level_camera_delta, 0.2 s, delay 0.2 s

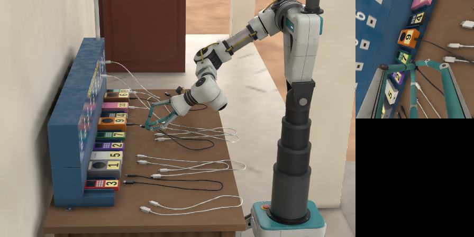R -114 958 2103, -77 61 17, 59 79 -14, 7, tips 0 -5 195, 12 2 197, -11 1 197. Base. Camera 1052, 0 40 91, 100 0 0

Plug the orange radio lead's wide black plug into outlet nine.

R481444595500492500493t500502499i483495494m517497494 B500500500
